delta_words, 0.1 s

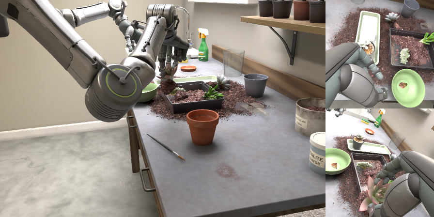R 8 252 1049, -9 97 20, 44 -15 89, 47, tips 18 20 148, 28 79 149, 7 89 149, -12 51 67, -26 49 61. L -146 242 1423, -3 71 -71, -82 -42 -39, 9, tips 18 -37 147, 19 -75 149, 8 -52 88, -12 -48 78, -25 -47 71. Camera 451, -1 36 93, 100 4 0

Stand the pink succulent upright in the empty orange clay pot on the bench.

R right 34 up 8 near 63 tipnear 6 cw 2 tipright 2 close 15t500510499i499495498m499494498r500500500l501500500 L left 2 up 9 away 9 close 1t500500500i500499500m500500500r500500500l500500500
